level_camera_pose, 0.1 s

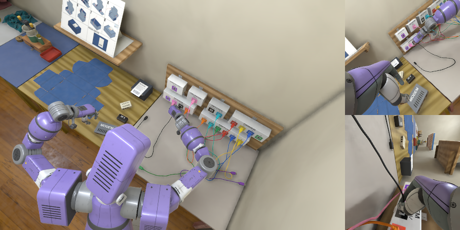R 154 1160 723, 42 62 66, -84 0 54, 0, tips 18 42 122, 17 52 124, 7 45 63, -10 43 56. L -335 987 522, 1 100 0, -66 1 -75, 15, tips 15 -25 124, 15 -68 125, 6 -43 75, -10 -40 67. Base. Camera 1251, 9 86 50, 99 -10 0
R539790431542562566416500554000t500500500i500500500m500500500r500500500 L416747381501600500434501425015t500500500i500500500m500500500r500500500 B500500500

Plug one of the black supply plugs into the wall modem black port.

R539790432543562566416500554000t498498501i500498500m500500502r500499502 L416747381501600500434500425016t500501500i501500500
